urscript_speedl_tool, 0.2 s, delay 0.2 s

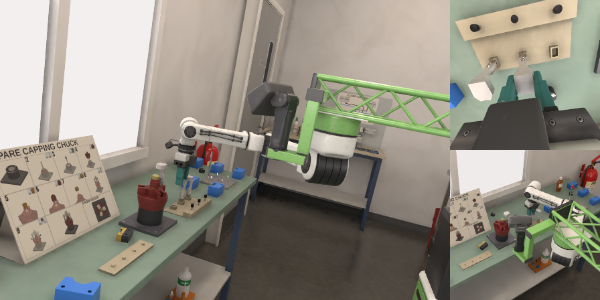R -100 463 1496, 0 100 -1, -32 0 -95, 30. Base. Camera 564, 3 20 98, 99 -17 0

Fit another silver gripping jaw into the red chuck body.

speedl(in_tool([-0.006, 0.049, -0.144, -0.01, -0.01, 0.52]), a=5)
rq_move(255)
set_base([0.000, 0.000, 0.00])
